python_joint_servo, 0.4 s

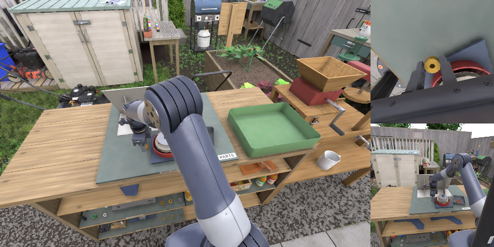R joints -25 46 74 0 60 -51, 530 221 71, 0 0 -100, 97 -24 0, 29. Torso joints 531. Base. Camera 21 137 690, 70 -15 -70, -22 -98 0
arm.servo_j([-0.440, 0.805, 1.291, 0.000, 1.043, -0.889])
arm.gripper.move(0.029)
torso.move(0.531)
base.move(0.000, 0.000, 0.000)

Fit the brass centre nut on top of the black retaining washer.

arm.servo_j([-0.392, 0.741, 1.290, 0.001, 1.111, -1.464])
arm.gripper.move(0.000)
